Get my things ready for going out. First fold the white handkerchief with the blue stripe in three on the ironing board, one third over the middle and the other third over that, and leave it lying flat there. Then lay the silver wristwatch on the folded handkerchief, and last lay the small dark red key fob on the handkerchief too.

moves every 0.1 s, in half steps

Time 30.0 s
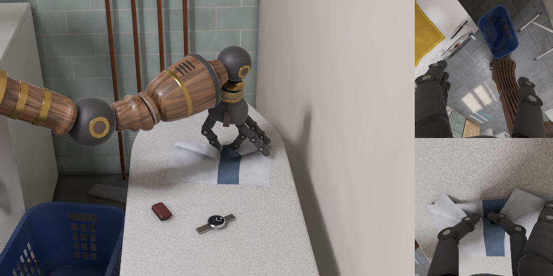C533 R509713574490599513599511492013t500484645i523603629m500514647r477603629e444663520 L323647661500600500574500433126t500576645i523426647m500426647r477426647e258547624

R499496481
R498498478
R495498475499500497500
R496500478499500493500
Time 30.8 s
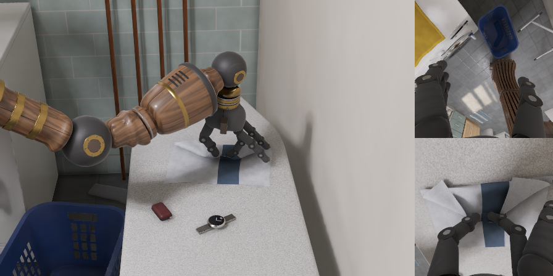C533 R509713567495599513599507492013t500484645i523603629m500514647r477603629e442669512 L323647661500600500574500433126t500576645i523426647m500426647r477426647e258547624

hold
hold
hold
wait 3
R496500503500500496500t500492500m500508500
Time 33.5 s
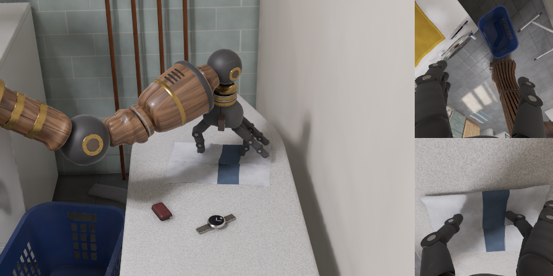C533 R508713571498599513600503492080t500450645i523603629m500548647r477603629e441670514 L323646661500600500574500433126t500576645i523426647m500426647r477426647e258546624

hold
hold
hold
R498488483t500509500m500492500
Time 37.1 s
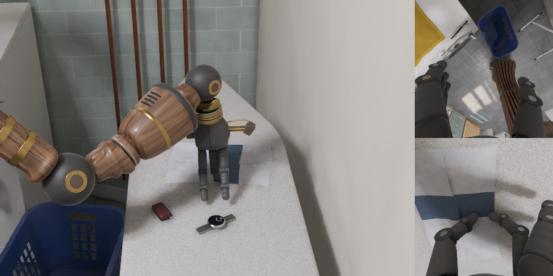C533 R506715550514599502492503400014t500482643i523599633m500513644r477599632e436679495 L322646661500600500574500433126t500576645i523426647m500426647r477426647e258547624

Rt500504499i500494505m500496499r500494505 L502500501
Rt500494502i500505496m500510504r500505496
R498504495t500491503r500506495
R498506495t500491503
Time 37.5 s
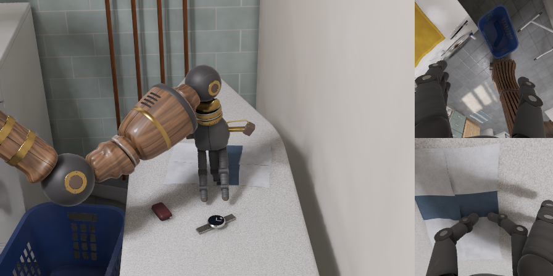C533 R506715549514599502491504400017t500480644i523601631m500515645r477601630e435679494 L323647661500600500574500433126t500576645i523426647m500426647r477426647e258547624

R501508498500500500500t500492503m500508503 L501498498
R501508503m500509503
R500510504t500493503m500510503
R501510503t500493502m500510503
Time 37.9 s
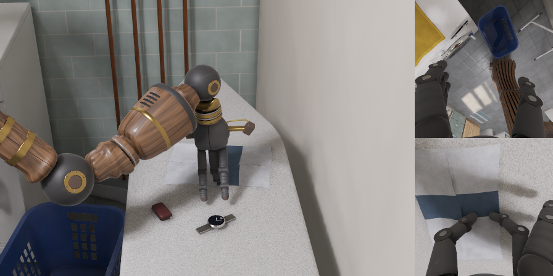C533 R506715550515599503491504400023t500478645i523602630m500518645r477603629e435679494 L322647661500600500574500433126t500576645i523426647m500426647r477426647e258547624

Rm500510503
hold
Rm500510503
Rt500502500m500503502
R501510498t500506500m500498502
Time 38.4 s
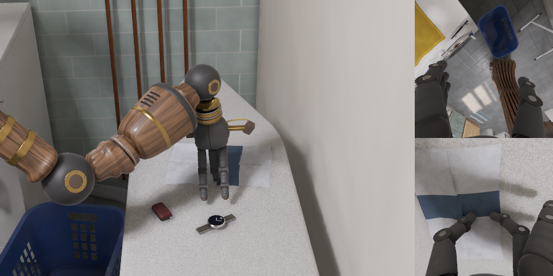C533 R506714550515599503492504400025t500476646i523602630m500519646r477603629e436679495 L322647661500600500574500433126t500576645i523426647m500426647r477426647e258547624

R502510501m500497501
R501510503t500507500m500496501
R501510507t500507499m500496500
R501508510t500507499m500495500
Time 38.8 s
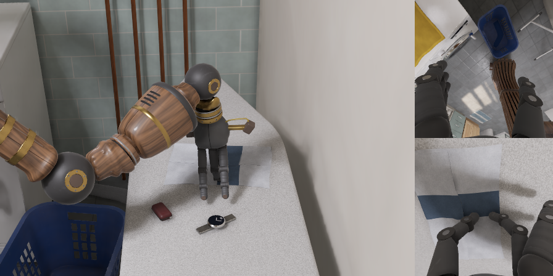C533 R507714551515599502491503400016t500483645i523602630m500517646r477603629e436679495 L323646661500600500574500433126t500576645i523426647m500426647r477426647e258546624

R501508510t500507499
R501508507t500506500m500496501
R501508507t500505500m500496501
R501508507t500505500m500496500
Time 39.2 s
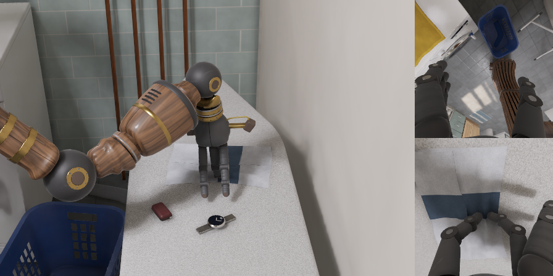C533 R507714552514599502492503400007t500489645i523602630m500513647r477603629e436679497 L322647661500600500575500433126t500576645i523426647m500426647r477426647e258546623

R499510506t500505500m500495500
R499508506t500505500m500495500 L502500501
R501508503t500505500 L503500504
R501510498t500505500m500496500 L504500502
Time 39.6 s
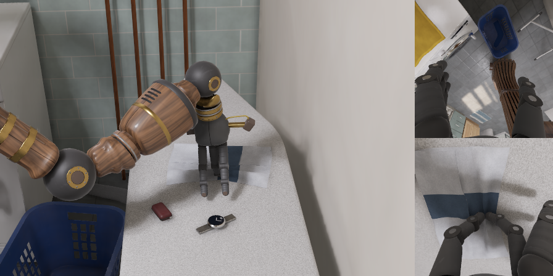C533 R507714553514599502491504400000t500493645i523602630m500510647r477603629e435679498 L322646661500600500574500433126t500576645i523426647m500426647r477426647e258546623

Rt500505500m500495500
R501510498t500507497m500489496r500498501
Rt500515492i500497503m500477489r500495505
R501510498t500523487i500493506m500467480r500494505
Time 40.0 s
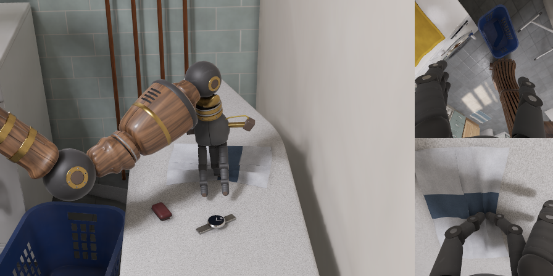C533 R507714553514599503491504400000t500493646i523601631m500510647r477600631e436679498 L322646661500600500574500433126t500576645i523426647m500426647r477426647e258546624

R500510500t500523487i500492506r500494505
Ri500493506r500494505
Ri500494505r500494505
Ri500493504r500493505
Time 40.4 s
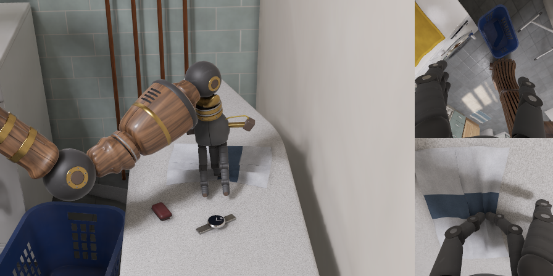C533 R507714553515599503491504400000t500493646i523593637m500510647r477594637e435679498 L322646661500600500574500433126t500576645i523426647m500426647r477426647e258546624

Rr500493505 L502500501
R500508500i500497502r500496502
R502498501r500496502
R501486503499500502500
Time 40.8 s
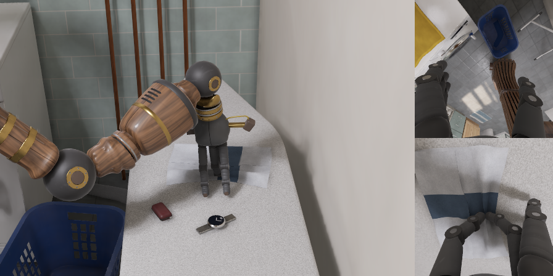C533 R507714553514599502491503400000t500493646i523586642m500510647r477587641e435679498 L323647661500600500574500433126t500576645i523426647m500426647r477426647e258547624

R501478514r500495503 L501498498
R501480528t500518490m500474486r500494503
R502486535t500512494i500502499m500483492
R502490533
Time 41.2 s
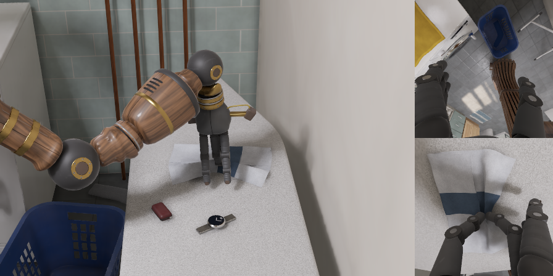C533 R507710559514599502491503400000t500493646i523587642m500510647r477581644e436677504 L323647661500600500574500433126t500576645i523426647m500426647r477426647e258547624

R502496533r500497501
R503500531r500497501
R502502533i500501499 L498500499
R502504530 L500500500
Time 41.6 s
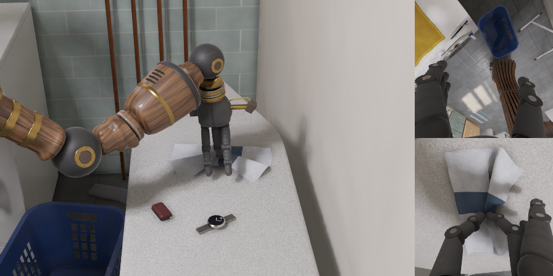C533 R508710566513599502491503400000t500493646i523588641m500510647r477578645e436676512 L323647661500600500574500433126t500576645i523426647m500426647r477426647e258547624

R503506529
R503508524i500498501
R500506516i500496502
hold
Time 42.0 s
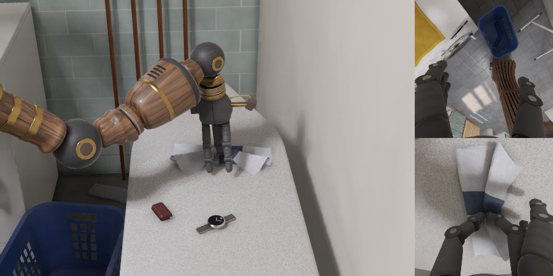C533 R508712571514599502491503400000t500493646i523586642m500510647r477578645e436674517 L323647661500600500574500433126t500576645i523426647m500426647r477426647e258546624

Ri500496502
Ri500496502
Ri500496502
R499500497 L498498499
